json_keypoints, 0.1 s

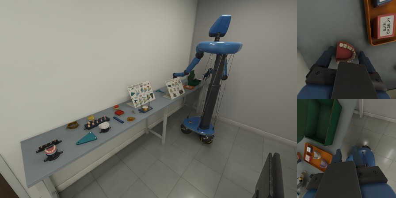R 341 -222 1020, 43 -1 -90, -49 -84 -23, 35. L 588 247 875, 3 -26 -97, -99 -10 0, 82. Base. Camera -1484 1522 1622, 86 -29 -41, -31 -95 1
{"right": {"points": [289.6, -221.4, 1128.6, 354.5, -199.2, 1026.3, 327.2, -245.5, 1013.8]}, "left": {"points": [584.7, 277.4, 991.1, 537.0, 241.4, 875.2, 638.5, 251.7, 875.1]}, "base": [0.0, 0.0, 0.000]}

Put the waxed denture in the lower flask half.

{"right": {"points": [289.7, -221.3, 1128.6, 354.6, -199.2, 1026.3, 327.3, -245.5, 1013.8]}, "left": {"points": [585.1, 277.1, 991.0, 538.4, 241.2, 875.2, 637.9, 251.5, 875.0]}, "base": [-0.2, 0.0, 0.000]}
